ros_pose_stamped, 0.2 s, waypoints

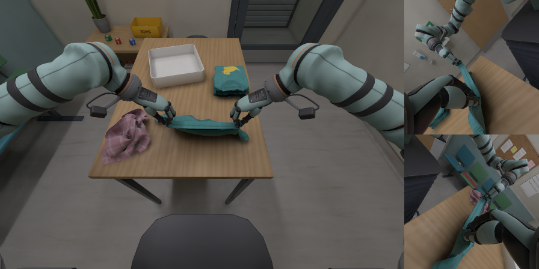R 426 -117 962, 3 0 -100, 5 100 0, 0, tips 15 40 104, 21 51 105, 5 49 106. L 426 115 963, 3 0 -100, -4 100 0, 0, tips 14 -41 104, 16 -54 105, 4 -49 105. Base. Head 0 48. Camera 157 0 1317, 54 0 -84, 0 -100 0
right_pose: {position: {x: 0.4258, y: -0.1172, z: 0.9616}, orientation: {x: 0.023, y: 1.000, z: 0.001, w: 0.016}}
right_gripper: {position: 0.0000}
right_thumb: {thumb_x: 0.0149, thumb_y: 0.0398, thumb_z: 0.1045}
right_index: {index_x: 0.0207, index_y: 0.0507, index_z: 0.1049}
right_middle: {middle_x: 0.0055, middle_y: 0.0488, middle_z: 0.1060}
left_pose: {position: {x: 0.4264, y: 0.1154, z: 0.9629}, orientation: {x: -0.019, y: 1.000, z: 0.001, w: 0.013}}
left_gripper: {position: 0.0000}
left_thumb: {thumb_x: 0.0140, thumb_y: -0.0413, thumb_z: 0.1041}
left_index: {index_x: 0.0160, index_y: -0.0535, index_z: 0.1054}
left_middle: {middle_x: 0.0041, middle_y: -0.0485, middle_z: 0.1049}
base: {forward: 0.0000, left: 0.0000, turn_left: 0.000}
head: {pan: 0.001, tilt: 0.836}

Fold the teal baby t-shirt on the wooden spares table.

right_pose: {position: {x: 0.4444, y: -0.1172, z: 0.9861}, orientation: {x: 0.040, y: 0.999, z: 0.001, w: 0.028}}
right_thumb: {thumb_x: 0.0179, thumb_y: 0.0733, thumb_z: 0.0837}
right_index: {index_x: 0.0161, index_y: 0.0298, index_z: 0.0949}
right_middle: {middle_x: 0.0043, middle_y: 0.0346, middle_z: 0.0987}
left_pose: {position: {x: 0.4451, y: 0.1154, z: 0.9874}, orientation: {x: -0.036, y: 0.999, z: 0.001, w: 0.030}}
left_thumb: {thumb_x: 0.0172, thumb_y: -0.0734, thumb_z: 0.0841}
left_index: {index_x: 0.0168, index_y: -0.0289, index_z: 0.0945}
left_middle: {middle_x: 0.0042, middle_y: -0.0371, middle_z: 0.0991}
